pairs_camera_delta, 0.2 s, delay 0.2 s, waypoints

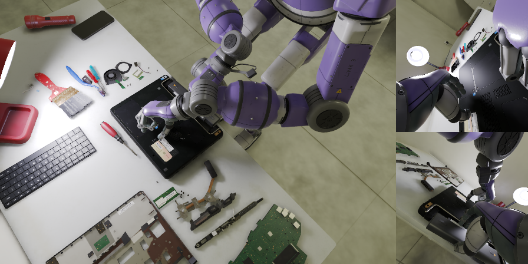R 2 -81 901, -21 51 83, -73 49 -48, 39, tips 13 19 124, 24 72 126, 6 74 125, -10 43 56. L -131 -2 826, -32 71 63, 87 48 -10, 36, tips 15 -21 124, 24 -72 125, 7 -72 125, -10 -40 66. Base. Camera 788, 8 -45 -89

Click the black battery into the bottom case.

R: position x=+2 y=-2 z=+1 rotation rx=-0.2 ry=+0.9 rz=+1.8 grip=-15 thumb thumb_x=+6 thumb_y=+42 thumb_z=-16 index index_x=-3 index_y=-20 index_z=-5 middle middle_x=+0 middle_y=-19 middle_z=-8 ring ring_x=+0 ring_y=+0 ring_z=+0 | L: position x=+1 y=+2 z=+8 grip=-1 thumb thumb_x=+0 thumb_y=+0 thumb_z=+0 index index_x=+1 index_y=+0 index_z=+1 ring ring_x=+0 ring_y=+0 ring_z=+0 | base forward=+0 left=+0 turn_left=+0.0
